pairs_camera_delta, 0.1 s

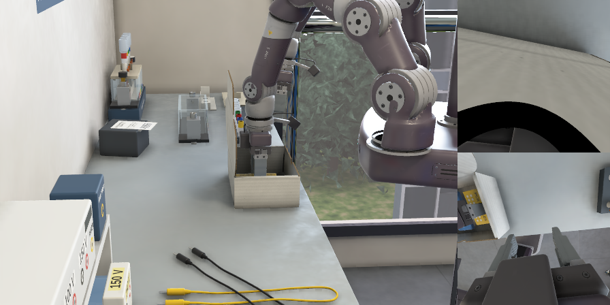R 124 -98 1720, -11 98 17, -7 -18 98, 65. L 73 59 1582, 0 95 32, -6 -32 94, 59. Base. Camera 575, 0 -95 -32

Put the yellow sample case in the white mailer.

R: position x=+0 y=+0 z=+0 | L: position x=-1 y=-2 z=-1 | base forward=+0 left=+0 turn_left=+0.0
